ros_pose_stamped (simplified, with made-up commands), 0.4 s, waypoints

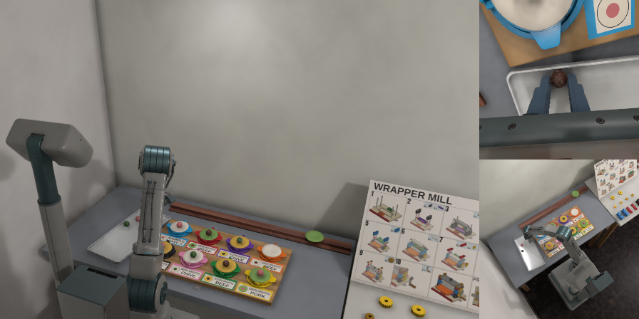R 497 214 23, 0 0 -100, -99 17 0, 22. Base. Camera -743 -559 1071, 84 29 -46, 34 -94 3
pose: {position: {x: 0.4974, y: 0.2144, z: 0.0232}, orientation: {x: 0.644, y: -0.765, z: 0.001, w: 0.001}}
gripper: {position: 0.0217}
base: {forward: 0.0000, left: 0.0000, turn_left: 0.000}

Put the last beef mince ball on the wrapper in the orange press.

pose: {position: {x: 0.4977, y: 0.2019, z: 0.0603}, orientation: {x: 0.641, y: -0.767, z: 0.001, w: 0.002}}
gripper: {position: 0.0209}
